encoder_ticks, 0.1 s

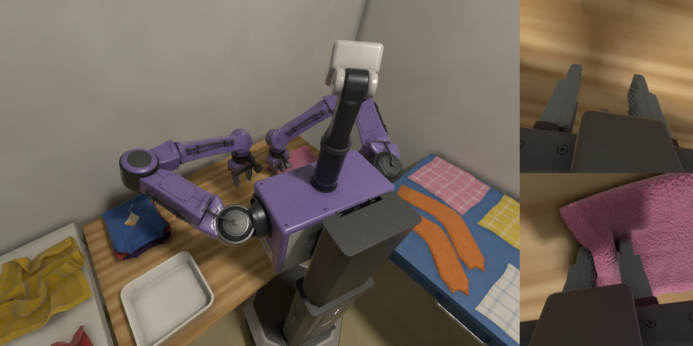R joints 116 22 51 111 -58 -74 87, 426 -87 16, 3 -12 -99, 22 -97 12, 27. L joints 115 44 69 128 -51 -91 119, 369 112 102, 0 0 -100, 22 -98 0, 49. Torso joints 642. Base. Camera -265 331 865, 62 -29 -73, -41 -91 1
3365,2295,2633,3316,1390,1208,3032,27,3354,2548,2828,3507,1464,1010,3404,49,642,0,0,2048

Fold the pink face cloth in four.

3366,2302,2629,3318,1387,1210,3027,18,3354,2547,2828,3506,1465,1010,3404,49,641,0,0,2048
